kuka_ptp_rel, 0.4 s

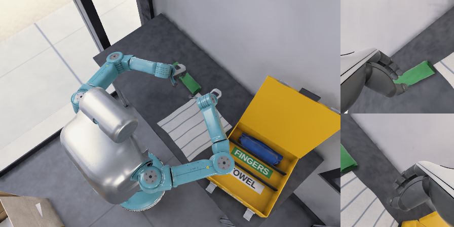R joints 92 36 -78 100 53 -76 58, 597 -130 177, 3 1 -100, 99 12 3, 21, tips 15 29 124, 21 65 125, 4 64 125. L joints 84 27 -69 103 41 -94 69, 575 99 177, 3 0 -100, -100 -7 -3, 21, tips 15 -29 124, 21 -65 126, 4 -64 125. Torso joints 263. Base. Camera 85 -411 1339, 24 31 -92, 73 -69 -4

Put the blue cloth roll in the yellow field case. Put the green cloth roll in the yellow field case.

R: PTP_REL {A1 0.02, A2 -0.17, A3 -0.04, A4 -0.15, A5 -0.02, A6 -0.04, A7 0.00}
L: PTP_REL {A1 -0.05, A2 0.12, A3 0.03, A4 -0.02, A5 0.03, A6 0.13, A7 -0.07}
L: GRIP(20.8)
SET_base({forward 9.4, left 28.2, turn_left -0.27})
